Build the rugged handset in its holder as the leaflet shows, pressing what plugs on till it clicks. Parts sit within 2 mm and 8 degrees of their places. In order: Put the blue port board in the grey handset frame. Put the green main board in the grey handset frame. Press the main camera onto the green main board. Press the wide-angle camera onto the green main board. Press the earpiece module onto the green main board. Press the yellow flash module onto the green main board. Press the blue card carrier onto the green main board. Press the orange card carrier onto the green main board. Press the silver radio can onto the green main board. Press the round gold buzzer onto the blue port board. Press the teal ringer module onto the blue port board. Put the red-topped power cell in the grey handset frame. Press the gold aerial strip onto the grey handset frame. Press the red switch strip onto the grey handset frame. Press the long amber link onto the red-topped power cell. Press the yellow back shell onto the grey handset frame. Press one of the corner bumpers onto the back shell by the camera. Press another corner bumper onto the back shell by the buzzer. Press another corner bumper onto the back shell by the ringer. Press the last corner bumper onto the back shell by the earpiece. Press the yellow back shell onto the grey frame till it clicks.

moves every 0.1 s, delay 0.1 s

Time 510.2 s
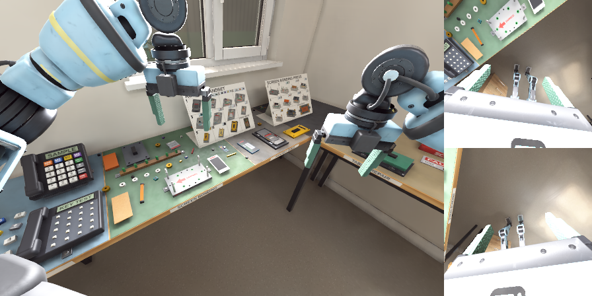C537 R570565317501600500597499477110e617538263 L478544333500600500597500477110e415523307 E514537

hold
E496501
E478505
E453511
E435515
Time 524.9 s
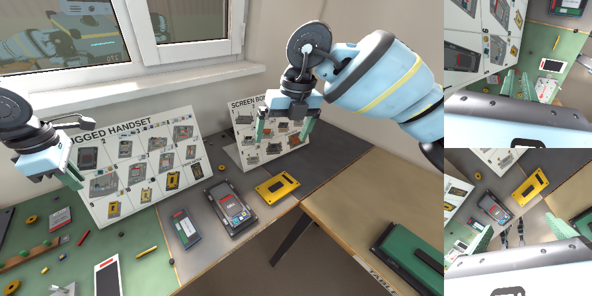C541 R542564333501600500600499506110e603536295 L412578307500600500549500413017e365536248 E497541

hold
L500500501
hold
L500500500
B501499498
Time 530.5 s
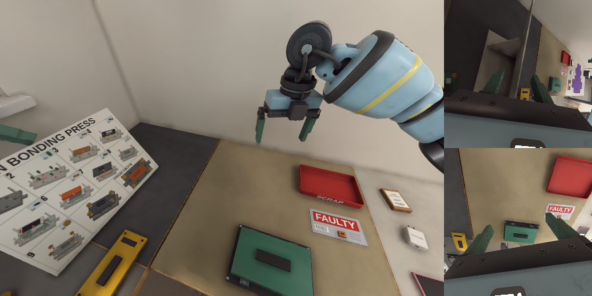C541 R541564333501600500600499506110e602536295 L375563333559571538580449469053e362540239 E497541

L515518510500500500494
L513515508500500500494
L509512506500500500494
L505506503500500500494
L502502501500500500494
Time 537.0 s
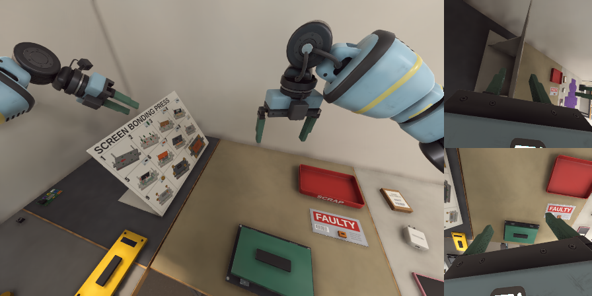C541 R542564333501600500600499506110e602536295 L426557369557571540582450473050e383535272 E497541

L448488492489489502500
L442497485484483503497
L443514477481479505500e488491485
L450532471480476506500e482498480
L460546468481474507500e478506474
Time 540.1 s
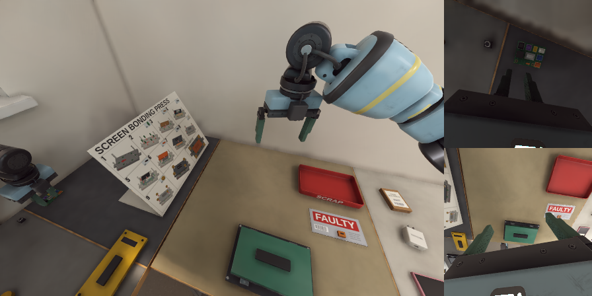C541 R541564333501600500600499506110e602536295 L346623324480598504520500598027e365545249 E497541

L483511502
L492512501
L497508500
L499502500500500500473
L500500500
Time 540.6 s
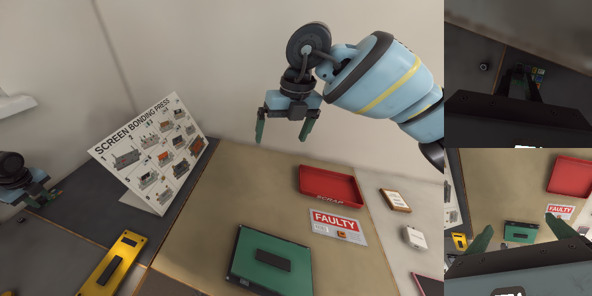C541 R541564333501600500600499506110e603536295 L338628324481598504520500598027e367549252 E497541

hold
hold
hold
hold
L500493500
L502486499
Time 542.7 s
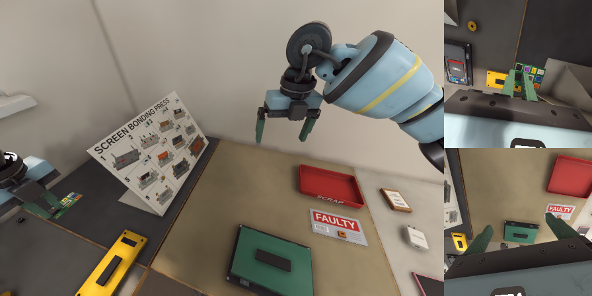C541 R542564333501600500600499506110e602536295 L404585293497600501533500594015e359537231 E497541

L539481485499502497500e505490514
L529486490
L521490493
L511495496
L504498499
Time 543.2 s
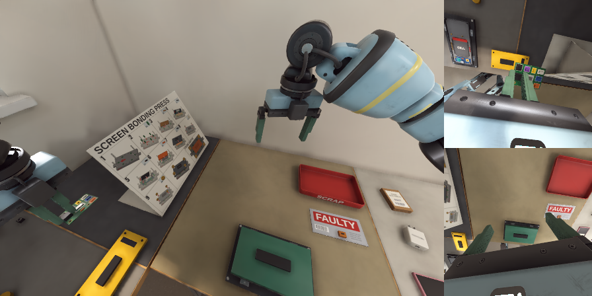C541 R541563333501600500600499506110e602536295 L420577287500600500535500594015e362532238 E497541

hold
hold
B500500501
B497503508
B491507521
B485512537
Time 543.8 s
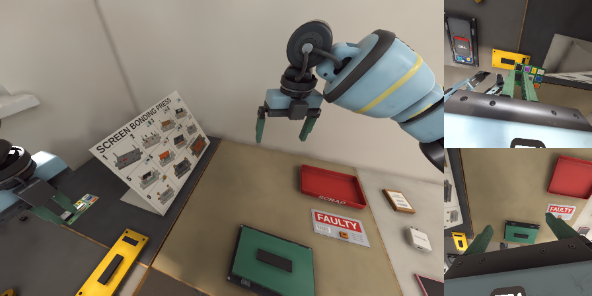C541 R541564333500600500600500506110e603536294 L421577287500600500535500594015e362532239 E497541

B480516551
B476520561
B473522567
B471522570
B471521571
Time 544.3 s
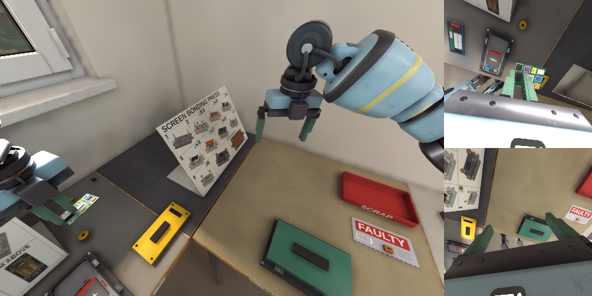C541 R541564333501600500600499506110e606536293 L421577287500600500535500594015e364532243 E497541

B473520567
B477518559
B481515548
B487511534
B493506519
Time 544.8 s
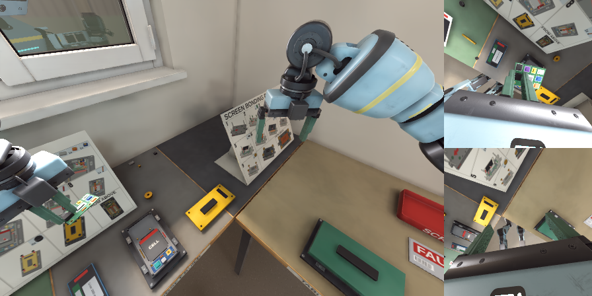C541 R542563333501600500600499506110e605536294 L421577287500600500535499594015e363532241 E497541

B499503509
B505504513
B511509526
B516515542
B520520555
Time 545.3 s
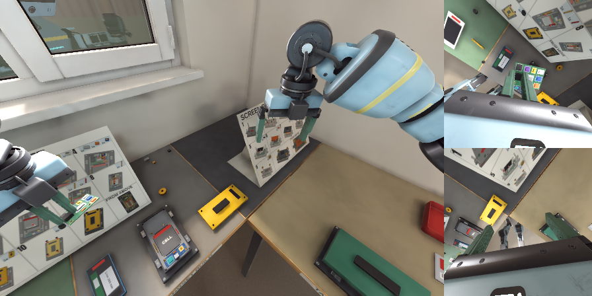C541 R541563333500600500600500506110e604536293 L420577287500600500535500594015e362532240 E497541

B524523565
B526525571
B526526572
B525526570
B523523565
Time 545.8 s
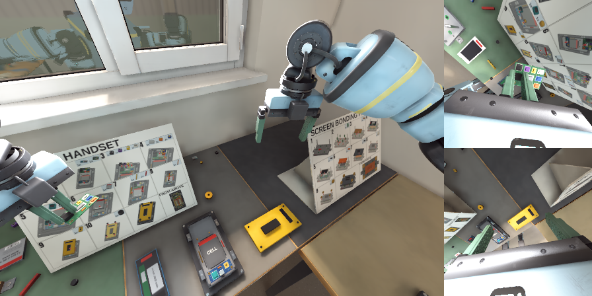C541 R541564333501600500600499506110e606536290 L421577287500600500535500594015e364532240 E497541

B520520556
B516515544
B511510530
B506505515
hold
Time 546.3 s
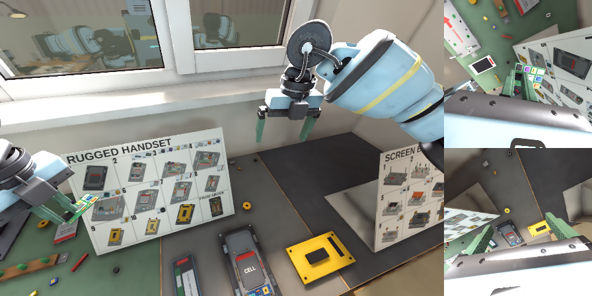C541 R542564333501600500600499506110e604536293 L421577287500600500535500594015e363532238 E497541

hold
hold
hold
hold
R500510506500501500494e500499500 L513505500
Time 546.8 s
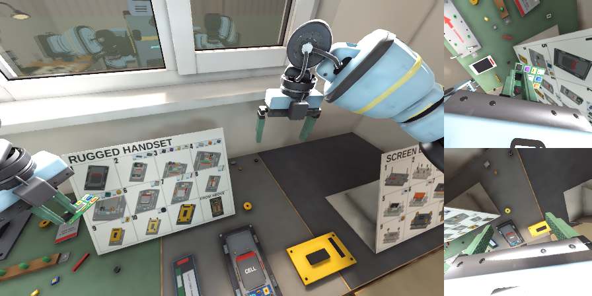C541 R542563333501600500600499506110e603536295 L421577287500600500535500594015e362532238 E497541

R501520512501505500487e502498499 L528509500500501500500
R502525516503517502500e507495496 L543515500501507501500
R501524516505530503494e506499497 L554519501503513501500
R501524516505537505500e507508497 L560520500504518501500
R501526516505539506493e506512498 L561521500504519501500
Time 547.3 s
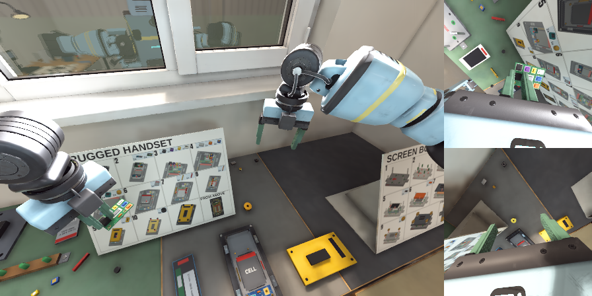C541 R542574340499600505597503475091e604535294 L441584287498600503547498588015e369529253 E497541

R501526517505540506500 L563521501503519501500
R500524517505539507494 L563521501503520501500
R501525517505539508500 L562522500504520502500e562504547
R501525516504539509493 L562522500504519503500e566504541
R501525516504539511500 L563521501504519503500e569507534
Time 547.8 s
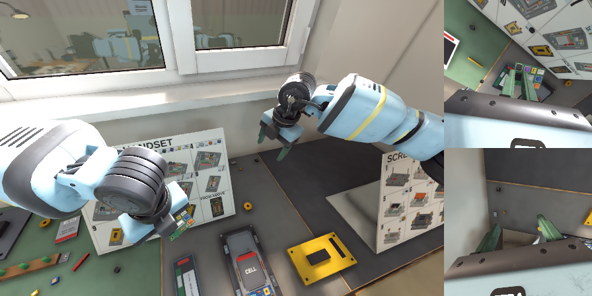C541 R542588349494598517554518418072e607542293 L474596288496599510576496565015e397530282 E497541

R501526517503538511494 L562521501503520503500e569511526
R501524517503538512500 L561522501503519503500e567512519
R500524516503538513493 L556524501503518503500e565513511
R501523517502538514500 L542528501503514503500
R500524517502538515494 L526531501502510502500
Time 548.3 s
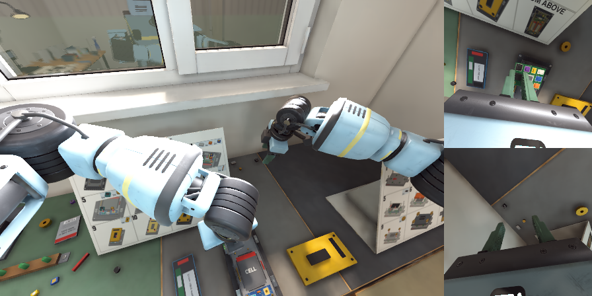C541 R542601358488595529482526405058e607551292 L506608288494598517593499536015e433535295 E497541

R499525518501537515500 L511529502501505500500
R499522519501536516493 L502522502
R500519520501535517500 L499512501
R501518520501532517494 L500504500
R500516520500527514500
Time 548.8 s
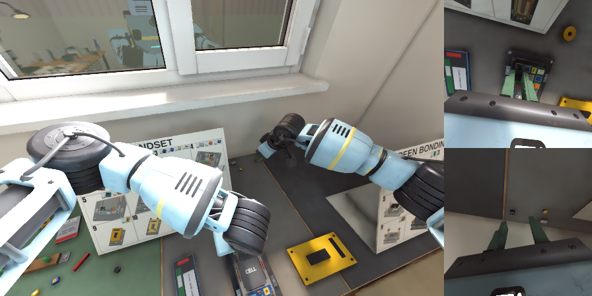C541 R542613368483590540421512440040e606561291 L510620289495598519595500530015e442543296 E497541

R500514519500521511500
R499512518500511506500
R500511515500504502500
R500507508
hold
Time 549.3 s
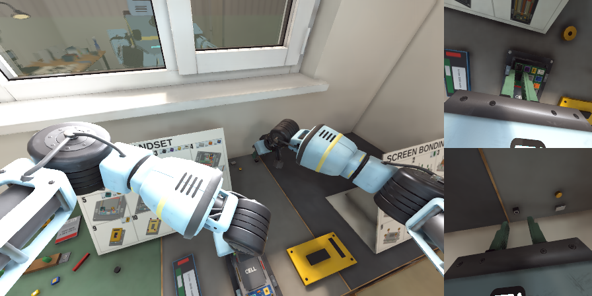C541 R542620377482588544407500462039e599567292 L510620289494598519595500530015e442544296 E497541

R500500500
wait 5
L500503501
L500506501
L500506500
L500505500
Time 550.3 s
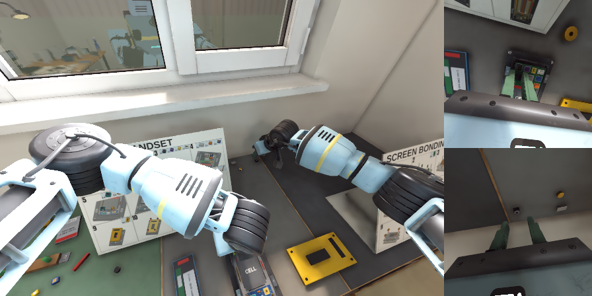C541 R542621378482588544408500462039e599567292 L510621289494598519595500530015e442544296 E497541

L500504500
L501503500
L500503500
L500504500
hold
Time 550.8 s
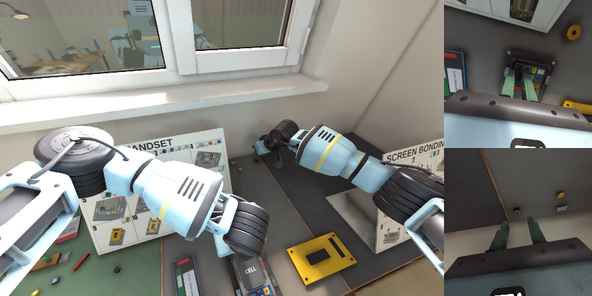C541 R542621378482588544408500462039e599567292 L510623289495598519595500530015e442546296 E497541

hold
hold
R503487494 L500501500500500500510
R504477489 L500499500500500500506
R502485496 L500493499
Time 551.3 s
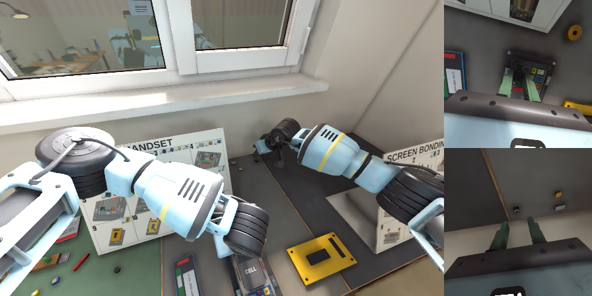C541 R543617376482588544408500462039e600567292 L510624289494598519595500530025e443546296 E497541

R498503505 L500486500e498487501
R497514508 L499480501
R497518506 L500476501
R499512503 L500473500
L500472500
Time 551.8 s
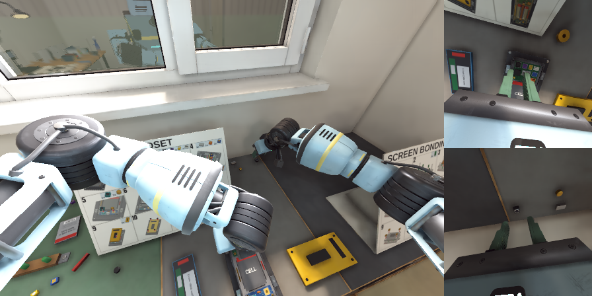C541 R542620378482588544408500462039e599567292 L510614289495598519595500530021e442540296 E497541

L500476500
L500483500
L500491501
hold
L500500500
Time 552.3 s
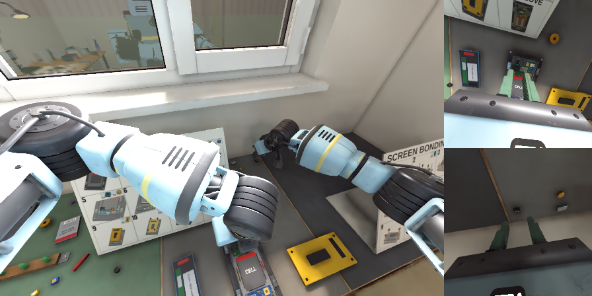C541 R542620378482588544408500462039e599567292 L510604289495598519595500530021e440534296 E497541

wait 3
R500498488500505500497
R500496476500511500494
R499497471499522500500
R497500477499531500500
R498506500500530500500
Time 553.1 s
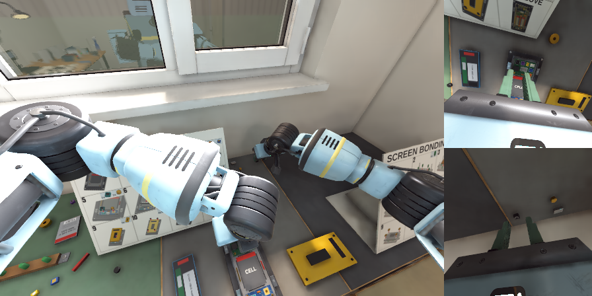C541 R542619370490588546402500479033e603568290 L510604289494598519595500530021e440534296 E497541

R500511524501524500495
R501512530501514500500
R501510524500504500497
R501509515500500500500
R500510508
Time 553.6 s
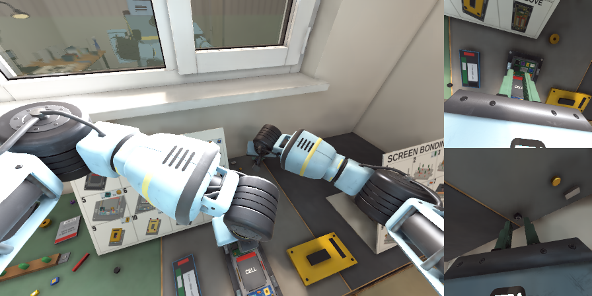C541 R542624377507588547401500514025e591570294 L510604289494598519595500530021e441534296 E497541

R500513503
R500512501
R500507500
hold
hold
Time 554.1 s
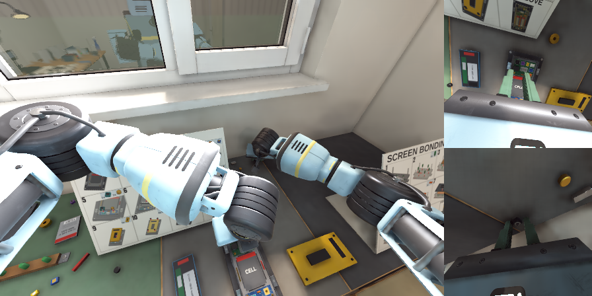C541 R542629380506588548401500514025e588572294 L510604289494598519595500530021e440534296 E497541

R500499501
R500496500
hold
R500498500500500500475
hold
hold
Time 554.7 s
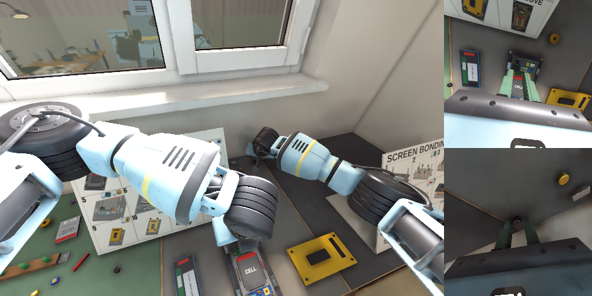C541 R542628379506588548401500514023e588572295 L510604289494598519595500530021e440534296 E497541

hold
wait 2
R500499500500500500511
R500498500500499500512
R500497500500492500500
R500496499499485500500
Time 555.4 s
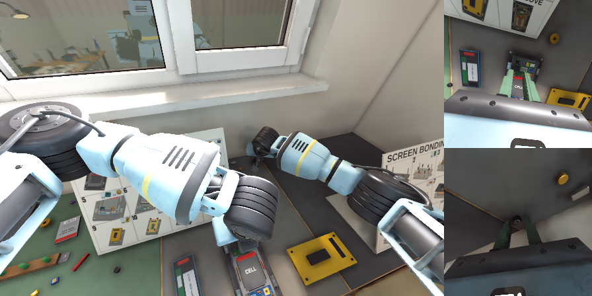C541 R542628379506588548401500513030e588572295 L510604289494598519595500530021e440534296 E497541

R499495499499481500500
R499494499499479500500
R499494499500478501500
R500494499501479501503
R500495498501483500500
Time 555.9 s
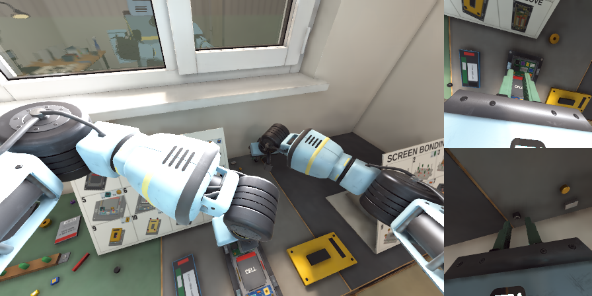C541 R541625379490588546402500479030e595570293 L510604289494598519595500530021e440534296 E497541

R500495499501488500500
R499496500501493501500
R500499500
hold
hold
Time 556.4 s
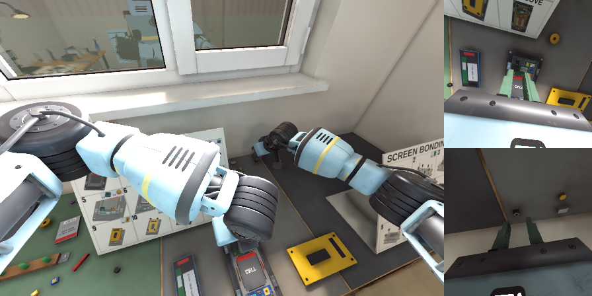C541 R541623378480587544408500460033e598569292 L510604289494598519595500530021e440534296 E497541

hold
R501493488500500499497e511494497
R501486474499500499496
R500489459
R497499454
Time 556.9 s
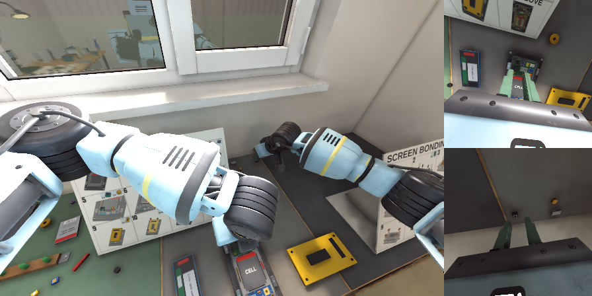C541 R542619371481588544408500460029e602567290 L510604289494598519595500530021e440534296 E497541

R497508487
R498514528500500500496
R499514542
R500511535
R501510523
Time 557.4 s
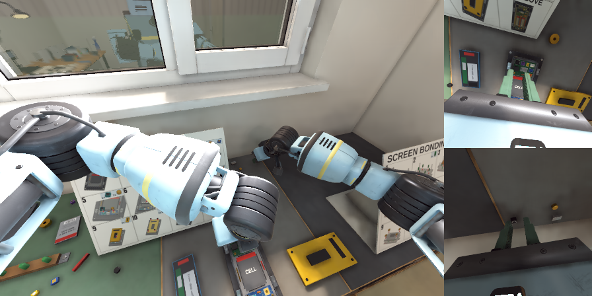C541 R541624374481588544408500460025e602569290 L510604289494598519595500530021e441534295 E497541

R500511512
R500509505
R500504502500500500475
hold
R500499500
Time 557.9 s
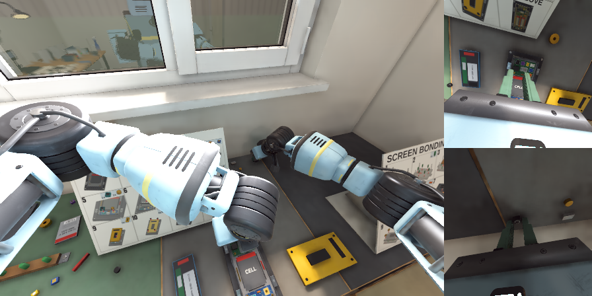C541 R541628379481588544408500460014e595571292 L510604289494598519595500530021e440534296 E497541

hold
hold
hold
R500493499 L488499502
R500485497 L475498504499500500500
R502477493 L460497506497500499500e458495495
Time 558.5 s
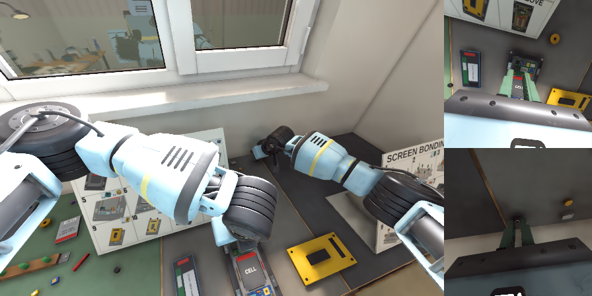C541 R541627379481588544408500460013e595570292 L509604289494598519595500530021e438534296 E497541

R504474486499498499500 L451497507496500499500e446494491
R504471478498489493500 L445496508495500499500
R502473471496478487500 L443497509494500499500
R500477465495469484500 L441496509494500498500
R497484460494465484500 L442496508495500498500
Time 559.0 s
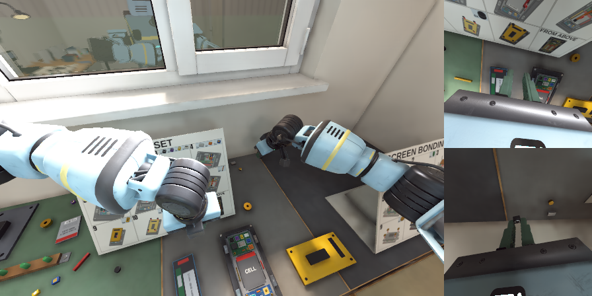C541 R542614370483591539416508446013e603563291 L482603293497599511595500530021e409534289 E497541

R494491456493462484500 L443496508495500499500e448500466
R491495454492461485500e503487502 L446496508495500500500e455498465
R490499453491460486500 L453497507495500500500e463499468
R489499454491460489500 L461497507497499500500
R489502454490459491500 L471499505498499500500
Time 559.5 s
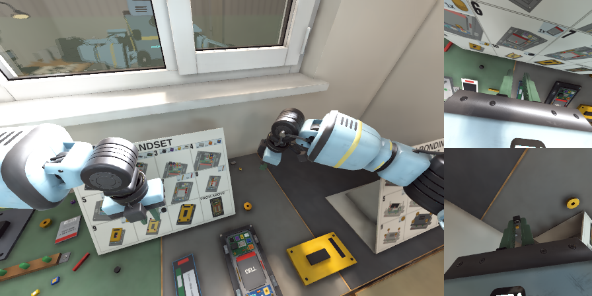C541 R540608347491598518474515405013e607556291 L453600297500600502595500530021e382534271 E497541

R490501454489459492500 L480498504
R489501453488459494500 L490499502
R489500453488459496500
R490500454488459498500
R489500454487460500500
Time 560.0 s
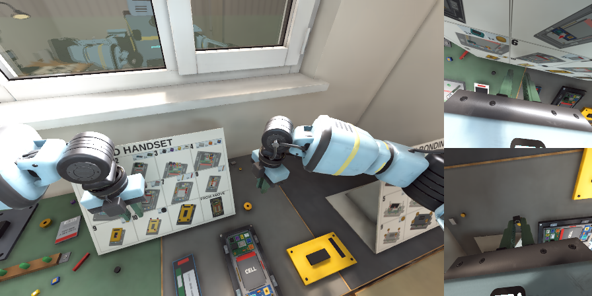C541 R534608322499600495549496413013e605555293 L444600298500600500595500530021e376534264 E497541

R487500455486460502500 L500500500
R484499456485461504500
R479499460485461505500e478505509
R473499467485462507500e470506511
R466500477484463509500e461504513
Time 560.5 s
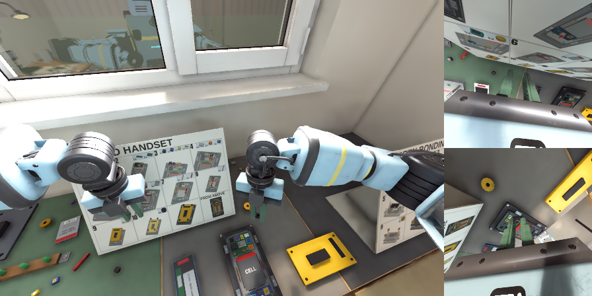C541 R527608298508596472595484472013e598557296 L444600298500600500595500531021e376534264 E497541

R462502487484466510500e455499513
R468510495488474509500e462504508
R478519498492483507500
R490524499496491503500
R497521500499497501500
